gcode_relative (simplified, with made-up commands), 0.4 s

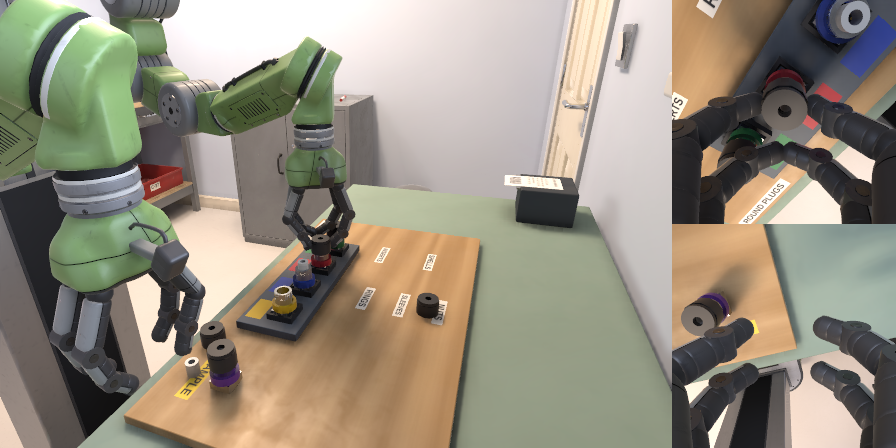R 444 -272 108, 0 0 -100, -24 -97 0, 40, tips 18 -28 147, 18 28 147, -18 28 147, -18 -28 146. L 475 71 78, 0 0 -100, -83 -56 0, 25, tips 18 20 146, 18 -21 146, -18 -6 142, -18 6 142. Base. Camera 729 -501 374, -33 85 -40, 94 35 -2

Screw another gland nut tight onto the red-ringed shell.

T1 G91 G1 X0.0 Y0.0 Z0.0 A0.0 B0.0 C0.0 S39.6
T2 G91 G1 X14.2 Y1.7 Z-0.2 A-0.3 B0.0 C-48.2 S10.3
